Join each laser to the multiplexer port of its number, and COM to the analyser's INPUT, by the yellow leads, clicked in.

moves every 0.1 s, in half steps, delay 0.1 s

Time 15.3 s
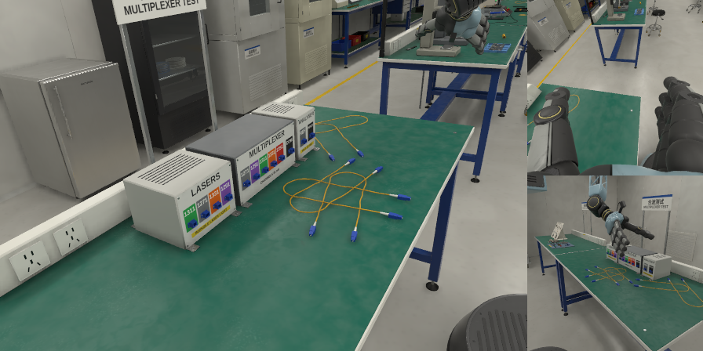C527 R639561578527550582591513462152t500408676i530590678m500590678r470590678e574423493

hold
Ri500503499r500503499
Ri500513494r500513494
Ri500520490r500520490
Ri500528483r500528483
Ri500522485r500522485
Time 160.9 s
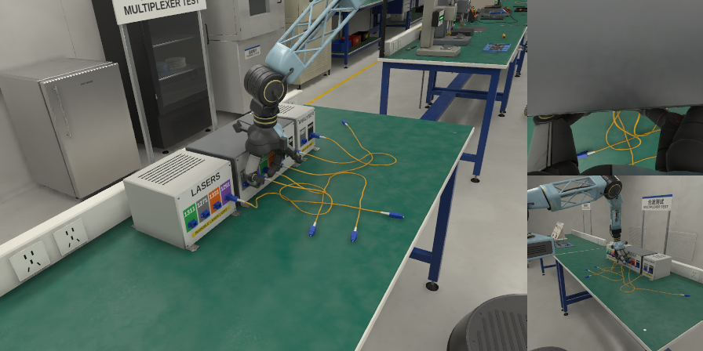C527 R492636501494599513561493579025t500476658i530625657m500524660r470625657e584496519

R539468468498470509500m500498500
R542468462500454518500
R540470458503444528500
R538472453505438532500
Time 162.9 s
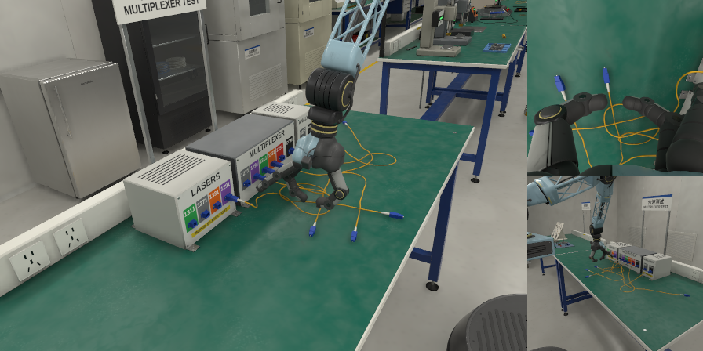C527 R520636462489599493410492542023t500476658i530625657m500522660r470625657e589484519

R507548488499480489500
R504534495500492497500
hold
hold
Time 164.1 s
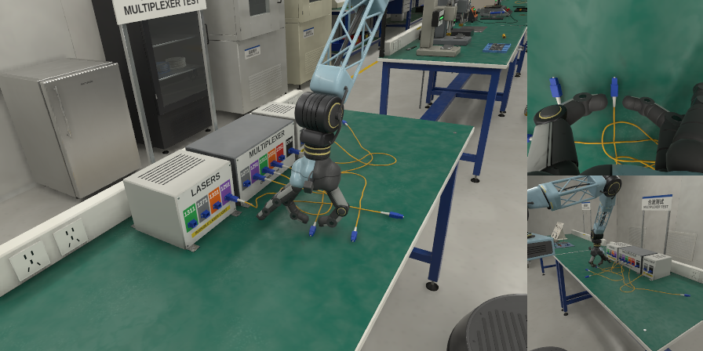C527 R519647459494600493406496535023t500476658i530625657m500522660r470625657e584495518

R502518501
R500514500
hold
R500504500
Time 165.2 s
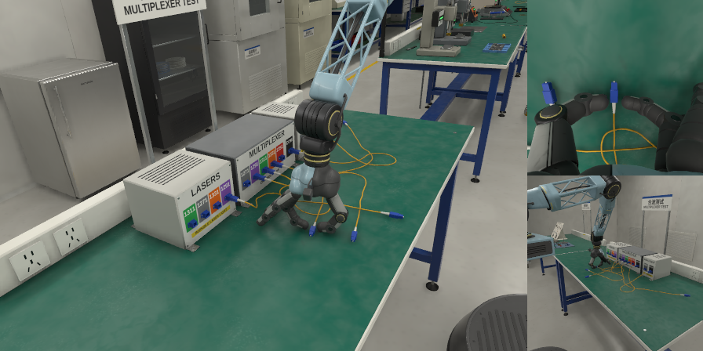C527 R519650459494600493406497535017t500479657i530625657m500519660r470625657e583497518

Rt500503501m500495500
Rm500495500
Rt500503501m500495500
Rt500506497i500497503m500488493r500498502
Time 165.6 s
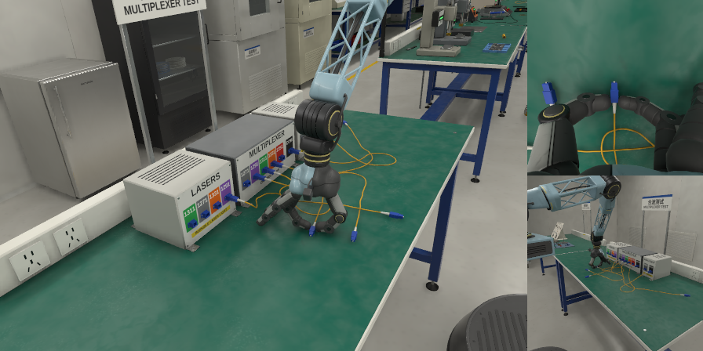C527 R519650459494600493406496535010t500482657i530625657m500514660r470625657e583497518

Rt500514491i500493506m500476483r500494505
Rt500520486i500493506m500468474r500492506
R500500500i500492506m500469476r500492506
R500496500t500521488i500492506m500467476r500492506
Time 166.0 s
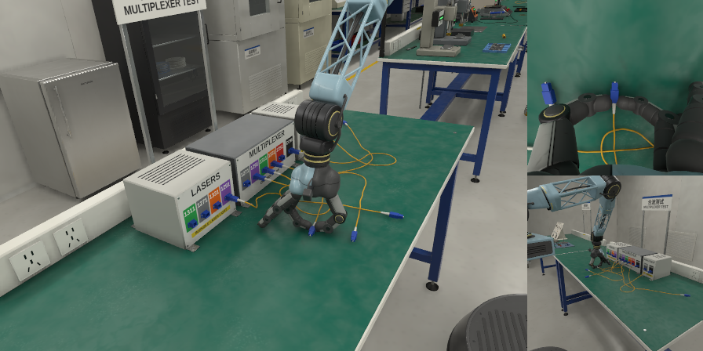C527 R519650459494600493406496535006t500483656i530619662m500513659r470618662e583497518

R500490500i500492506r500492506
R500482500t500520487i500492505m500467475r500492505
R502476501i500492505r500492505
R500472500i500492505r500492505
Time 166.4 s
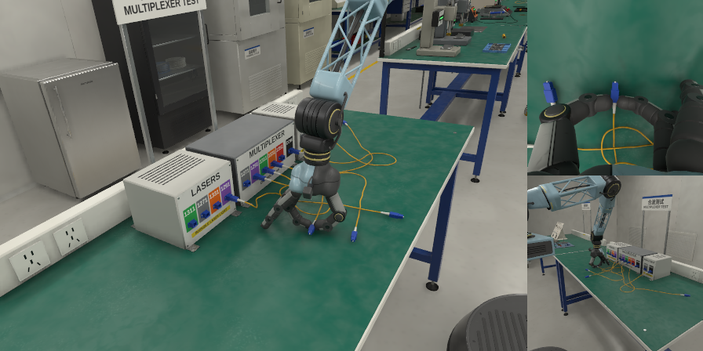C527 R519648459493600494406496535006t500484657i530609669m500513660r470609668e584495518

R500474500i500492505r500492505
R500476500i500492504r500492505
R500484500r500493504
hold
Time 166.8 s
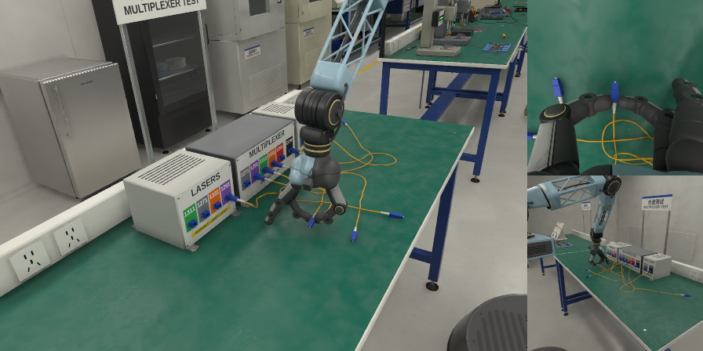C527 R519643459493600494406496535006t500484657i530599674m500513660r470601674e585492519

Ri500496501
hold
hold
Ri500509496r500508495
Ri500518490r500520487
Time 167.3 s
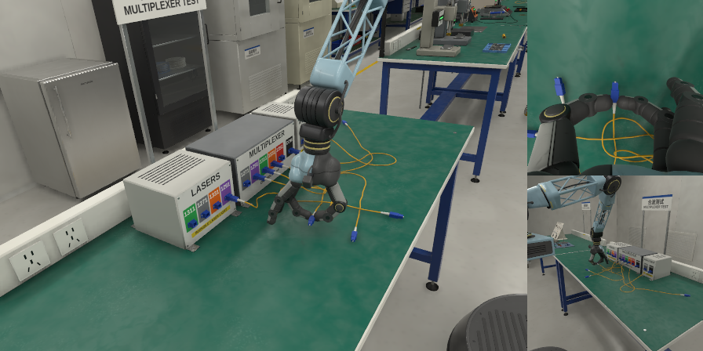C527 R519642459493600493406496535006t500484657i530594676m500513660r470598676e585492519

Ri500521487r500521486
Ri500520487r500520486
Ri500513490r500513490
Ri500510492
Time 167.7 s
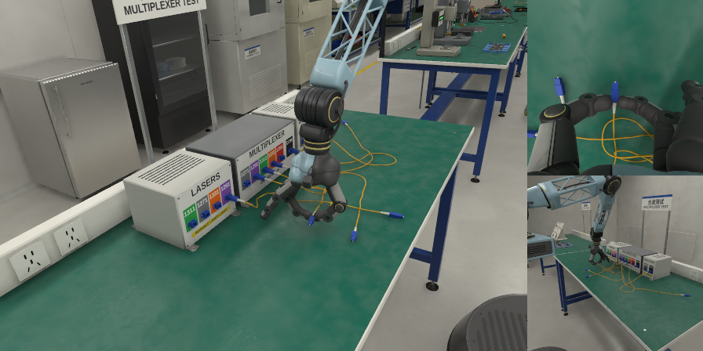C527 R519642459493600493406496535006t500484657i530620661m500513660r470621660e585492519

hold
Ri500506495
hold
hold
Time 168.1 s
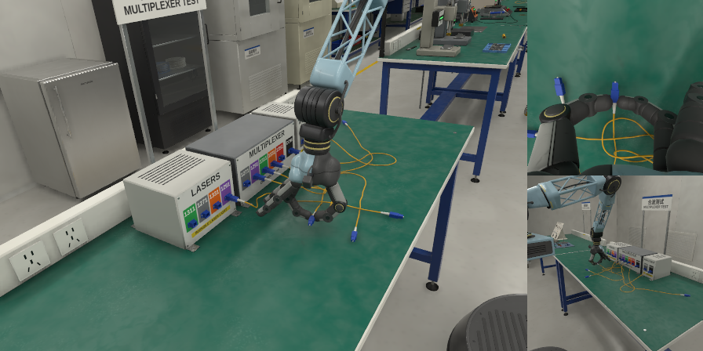C527 R519642459494600493406496535006t500484657i530624657m500513660r470626656e585492519

R499484502500502500500
R499468502500506500500
R497454507501522506500e515446484
R495452509501536514500e515426466
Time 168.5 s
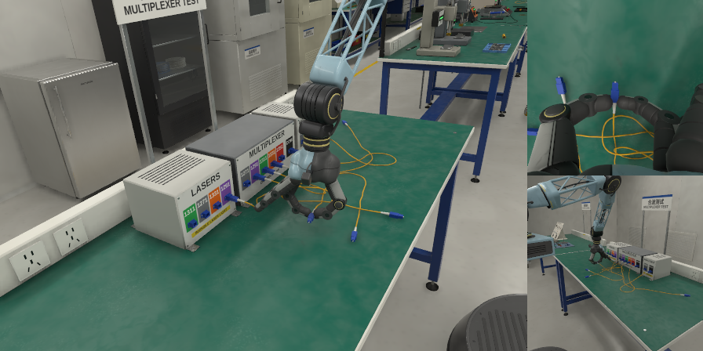C527 R519638459493600494408496538006t500484657i530627655m500513660r470626656e587487518

R492460509500538518500e514422457
R492472509500532518500e507428444
R491482511500530518500e503434433
R490480510499528520500e503438430
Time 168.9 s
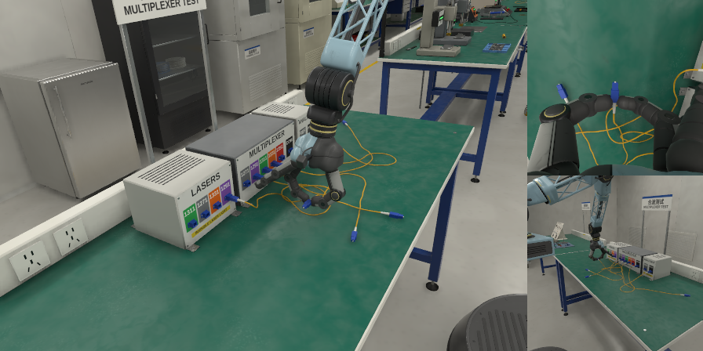C527 R517631462480598498421485559006t500484657i530627655m500513660r470626656e589472507

R493480512496532517500e506450445
R490482518492536516500e510474485
R486486520490540515500e514500530
R483486525489544514500e517518558
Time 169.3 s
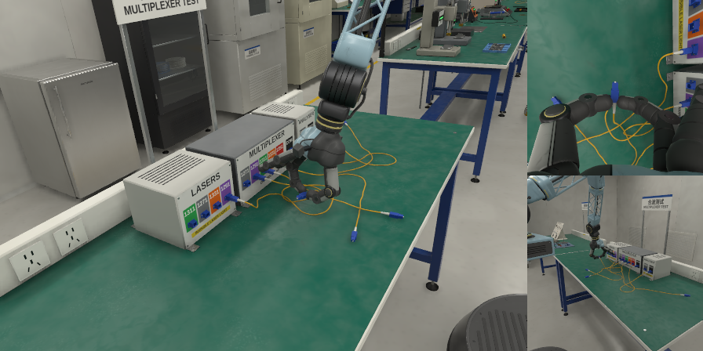C527 R515628464468595501439479577006t500484657i530627655m500513660r470626656e591466503

R479486529483556512500e516522557
R475490534477568507500e512522549
R471496536472572506500
R470504540473572501500
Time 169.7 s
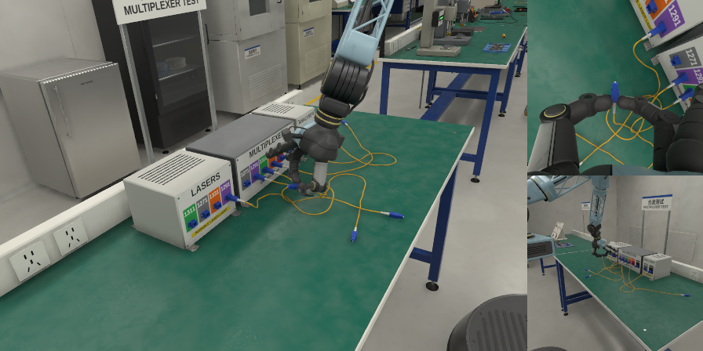C527 R510625471463593504477487596006t500484657i530627655m500513660r470626656e593471513

R470510537475572495500
R468516536481570485500e487548526
R465518533489562473500e479568526
R466520532492554465500e469578516
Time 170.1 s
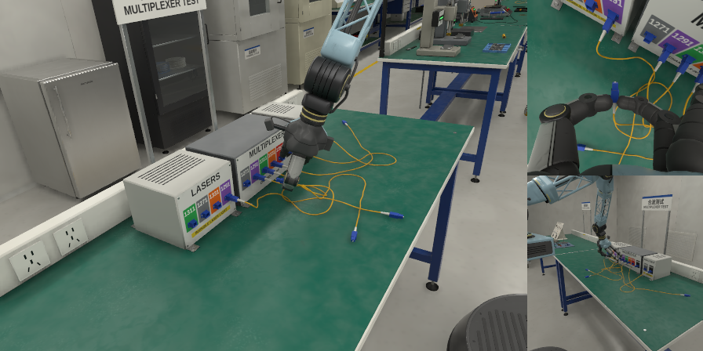C527 R504627478471595507526501596006t500484657i530627655m500513660r470626656e591480519

R464520528497548466500e460576496
R463520524501542470500
R465520523502528481500
R470518522502512491500
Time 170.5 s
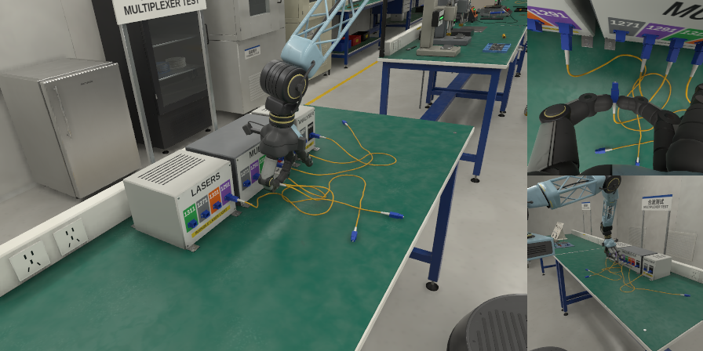C527 R498632484496599510556494583006t500484657i530627655m500513660r470626656e584494517

R483510515
hold
R498500499500500503500
R500498500
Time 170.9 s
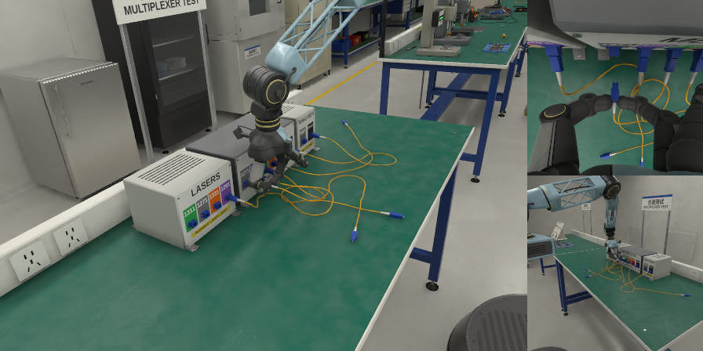C527 R495634486498599510558493581006t500484657i530627655m500513660r470626656e582497517

hold
R493504505
R481512510500502500500
R468516518
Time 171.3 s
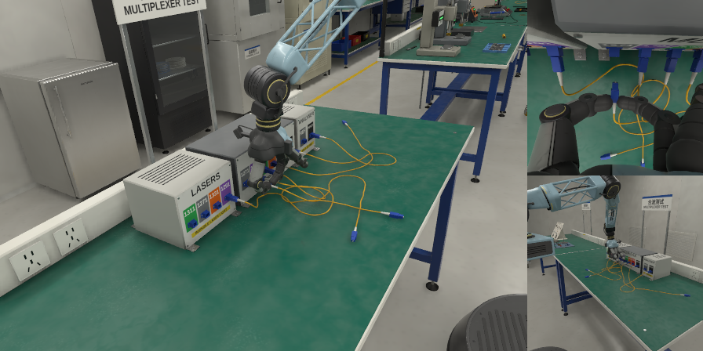C527 R494634487497599510558493581006t500484657i530627655m500513660r470626656e582499517

R464512522
R468504520
R477500515
R484500510
